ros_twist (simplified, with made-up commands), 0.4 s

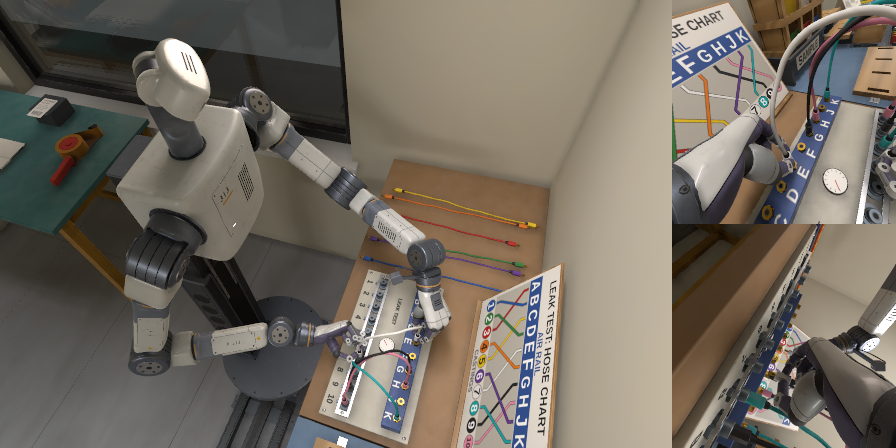R 461 -167 61, 88 -39 -28, 41 91 0, 1, tips 18 35 106, 18 58 108, 7 45 63, -10 43 56, -22 42 51. L 589 -86 91, -26 -28 -93, -74 67 0, 1, tips 16 -36 124, 16 -60 125, 7 -45 63, -11 -43 56, -22 -42 51. Base. Camera 602 -540 1203, -24 54 -81, 95 30 -8

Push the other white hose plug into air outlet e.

right_twist: {linear: {x: -0.004, y: -0.001, z: -0.023}, angular: {x: 0.06, y: 0.02, z: 0.00}}
right_gripper: {position: 0.000}
right_thumb: {thumb_x: 0.000, thumb_y: 0.000, thumb_z: 0.000}
right_index: {index_x: 0.000, index_y: 0.000, index_z: 0.000}
right_middle: {middle_x: 0.000, middle_y: 0.000, middle_z: 0.000}
right_ring: {ring_x: 0.000, ring_y: 0.000, ring_z: 0.000}
right_little: {little_x: 0.000, little_y: 0.000, little_z: 0.000}
left_twist: {linear: {x: 0.000, y: -0.002, z: -0.018}, angular: {x: 0.01, y: -0.03, z: 0.00}}
left_gripper: {position: 0.000}
left_thumb: {thumb_x: 0.000, thumb_y: 0.000, thumb_z: 0.000}
left_index: {index_x: 0.000, index_y: 0.000, index_z: 0.000}
left_middle: {middle_x: 0.000, middle_y: 0.000, middle_z: 0.000}
left_ring: {ring_x: 0.000, ring_y: 0.000, ring_z: 0.000}
left_little: {little_x: 0.000, little_y: 0.000, little_z: 0.000}
cmd_vel: {linear: {x: 0.000, y: 0.000}, angular: {z: 0.000}}
